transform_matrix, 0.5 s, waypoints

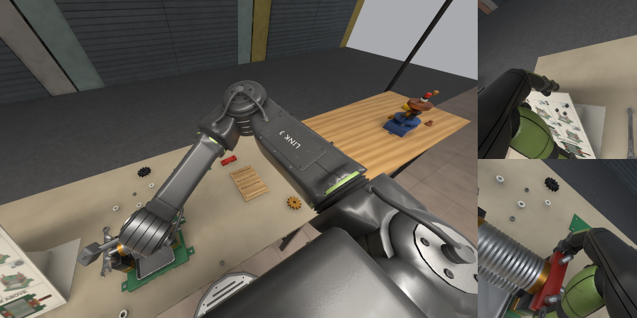R 358 75 942, 0 0 -100, 100 0 0, 77, tips 15 -1 125, 24 92 125, 6 92 125, -11 43 56, -22 42 50. L 414 337 1153, 0 0 -100, -83 -56 -1, 96, tips 15 10 123, 24 -103 125, 6 -104 125, -10 -40 66, -21 -40 59. Base. Head -28 47. Camera 93 -34 1424, 60 -32 -73, -47 -88 0
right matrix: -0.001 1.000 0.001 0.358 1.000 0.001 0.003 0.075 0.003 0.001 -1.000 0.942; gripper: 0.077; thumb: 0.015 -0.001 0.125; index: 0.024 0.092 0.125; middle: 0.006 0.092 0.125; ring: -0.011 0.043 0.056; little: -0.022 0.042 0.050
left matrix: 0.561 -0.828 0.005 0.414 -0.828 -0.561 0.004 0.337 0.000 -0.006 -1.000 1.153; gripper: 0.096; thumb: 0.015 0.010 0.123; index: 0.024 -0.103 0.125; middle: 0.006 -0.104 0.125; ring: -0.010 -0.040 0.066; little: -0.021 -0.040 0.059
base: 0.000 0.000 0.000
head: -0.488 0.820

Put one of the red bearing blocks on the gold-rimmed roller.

right matrix: -0.002 1.000 0.001 0.357 1.000 0.002 0.003 0.075 0.003 0.001 -1.000 0.939; gripper: 0.088; thumb: 0.015 -0.006 0.125; index: 0.024 0.098 0.126; middle: 0.006 0.098 0.125; ring: -0.011 0.043 0.055; little: -0.021 0.041 0.051
left matrix: 0.561 -0.828 0.003 0.413 -0.828 -0.561 0.004 0.336 -0.002 -0.005 -1.000 1.152; index: 0.023 -0.104 0.124; middle: 0.006 -0.105 0.125; ring: -0.010 -0.040 0.065
